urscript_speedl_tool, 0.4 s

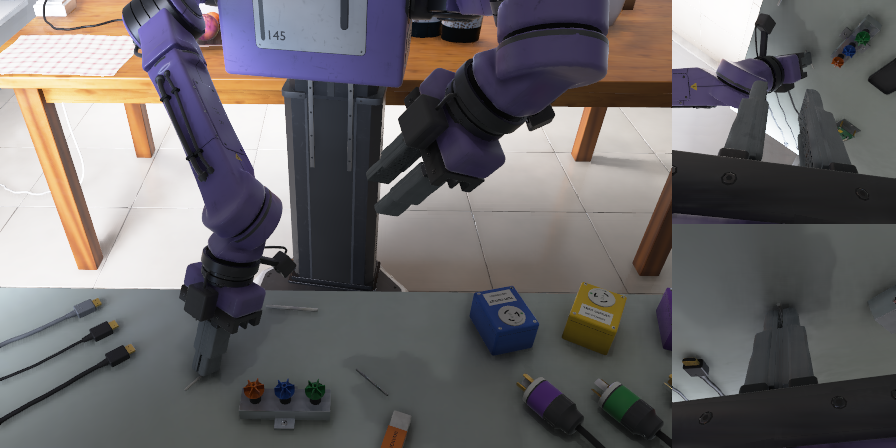R -164 609 489, -26 91 -33, 78 0 -62, 2. L 53 340 488, -53 81 24, 19 39 -90, 28. Camera 1426, 0 62 79, 100 0 0

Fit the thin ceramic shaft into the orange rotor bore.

speedl(in_tool([-0.009, -0.002, -0.023, -0.02, -0.02, -0.01]), a=5) # right
rq_move(247) # right
speedl(in_tool([-0.008, -0.005, 0.013, 0.02, -0.01, 0.02]), a=5) # left
rq_move(179) # left
